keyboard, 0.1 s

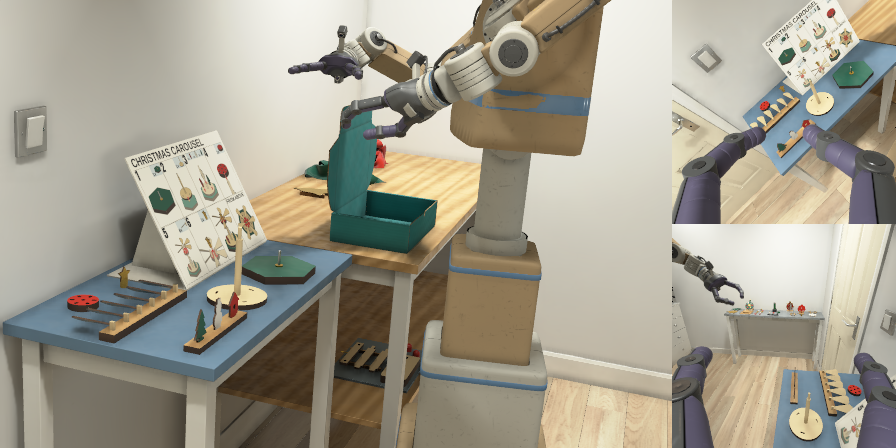R -7 215 2002, -25 7 -96, -97 2 26, 126, tips 0 -74 146, 0 74 147. L 56 247 1496, -66 50 56, 75 40 53, 33, tips 0 25 146, 0 -25 146. Base. Camera 1467, 2 27 96, 100 -7 0

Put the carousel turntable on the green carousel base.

L> w1 B -1 7 -1.4
